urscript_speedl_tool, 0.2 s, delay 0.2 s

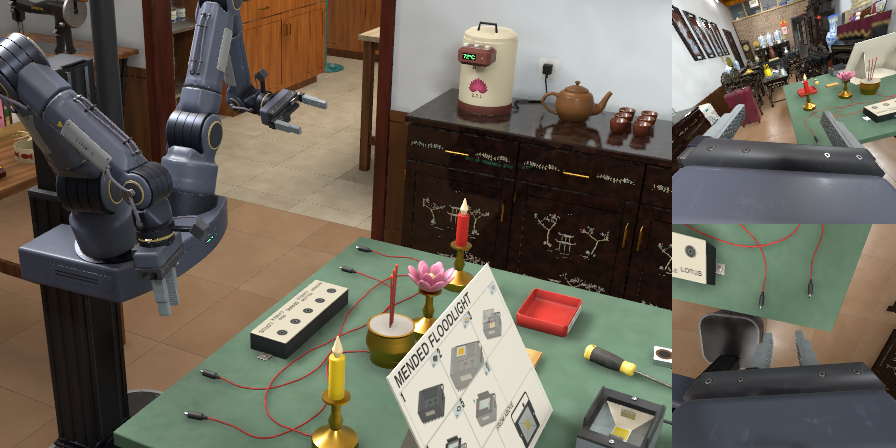R -280 760 1376, 13 99 -5, -19 -3 -98, 32. L -52 647 2176, 84 7 -54, -53 33 -78, 110. Base. Camera 1722, 1 40 92, 100 -2 0

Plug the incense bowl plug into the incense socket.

speedl(in_tool([0.077, 0.067, 0.094, 0.00, -0.67, 0.00]), a=5) # right
rq_move(181) # right
speedl(in_tool([-0.002, -0.002, 0.002, 0.00, 0.00, 0.00]), a=5) # left
rq_move(0) # left
set_base([0.000, 0.000, 0.00])
